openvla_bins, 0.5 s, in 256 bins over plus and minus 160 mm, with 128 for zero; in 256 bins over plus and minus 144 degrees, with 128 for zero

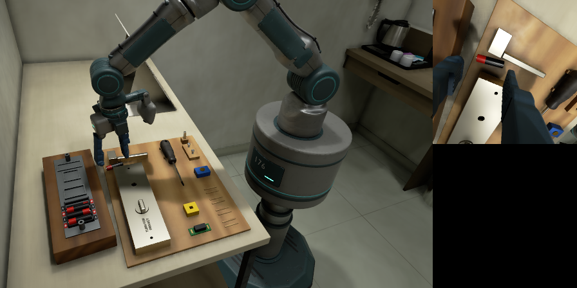R -275 27 917, -3 77 64, 81 -35 46, 60. Base. Camera 658, 11 -80 -59

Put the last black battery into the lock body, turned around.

129 130 129 128 128 128 169 128 128 128
